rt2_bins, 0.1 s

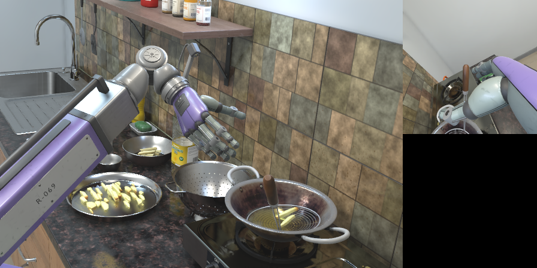R 452 384 425, 83 25 -50, 22 -97 -13, 93, tips 37 2 124, 22 110 117, 4 111 122, -13 108 118, -28 102 98. Camera 612 -576 799, -21 91 -37, 97 25 6

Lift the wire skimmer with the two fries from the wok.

0 128 128 128 128 128 128 129 125 149 115 129 133 123 128 137 121 127 136 121 125 133 124
